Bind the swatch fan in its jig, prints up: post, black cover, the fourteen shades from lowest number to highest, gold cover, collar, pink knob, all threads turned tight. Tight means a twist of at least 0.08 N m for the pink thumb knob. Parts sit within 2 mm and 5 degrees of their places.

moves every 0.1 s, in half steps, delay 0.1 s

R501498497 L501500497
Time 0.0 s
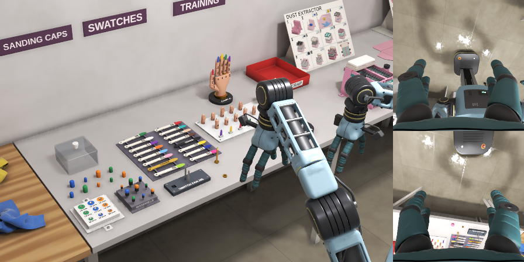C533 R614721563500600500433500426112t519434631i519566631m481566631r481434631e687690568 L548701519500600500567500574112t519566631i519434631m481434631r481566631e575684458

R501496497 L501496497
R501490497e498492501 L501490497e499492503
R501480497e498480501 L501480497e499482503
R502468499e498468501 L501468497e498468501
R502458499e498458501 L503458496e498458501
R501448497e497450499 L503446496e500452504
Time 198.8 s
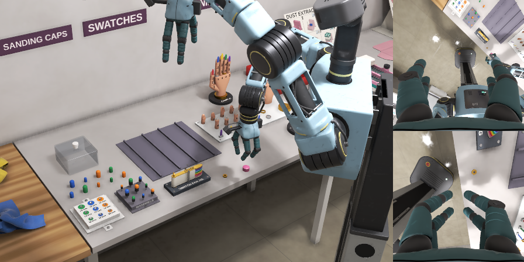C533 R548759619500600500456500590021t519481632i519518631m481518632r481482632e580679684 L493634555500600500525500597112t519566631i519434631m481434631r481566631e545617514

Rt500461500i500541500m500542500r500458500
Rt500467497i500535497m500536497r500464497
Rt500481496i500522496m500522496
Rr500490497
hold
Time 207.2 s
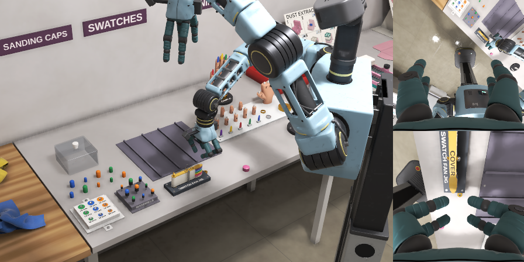C533 R514770628499600500439499579026t519479609i519521609m481522609r481478609e564680673 L493634555500600500525500597112t519566631i519434631m481434631r481566631e546617513

R533578528501496497500
R517566516
R511550508500496500500
R506530503e494510494
hold
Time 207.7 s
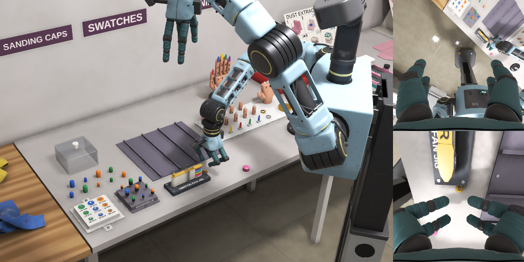C533 R520783633500600500437500577026t519479609i519521609m481521609r481479609e568686676 L493634555500600500525500597112t519566631i519434631m481434631r481566631e545617514

hold
hold
hold
R499516498
R496532497
R496544497
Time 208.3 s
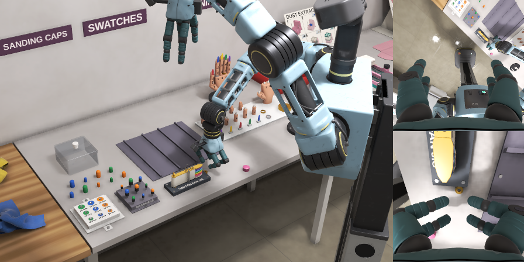C533 R520785634500600500436500577026t519479609i519521609m481521609r481479609e567686675 L493634555500600500525500597112t519566631i519434631m481434631r481566631e546617514

R497542499
R500530500
R502514499
hold
hold
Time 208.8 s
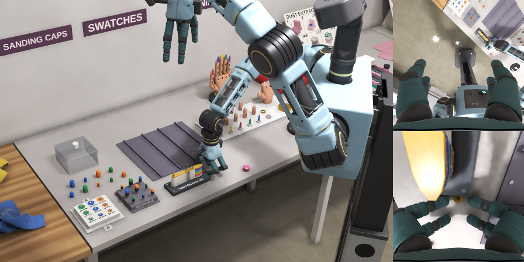C533 R519792634500600500436500577026t519479609i519521609m481521609r481479609e566691673 L493634555500600500525500597112t519566631i519434631m481434631r481566631e546617514

hold
Rt500505500i500495500m500495500r500505500
hold
Rt500505500i500495500m500495500r500505500
Rt500505500i500495500m500495500r500505500
Rt500505500i500495500m500495500r500505500
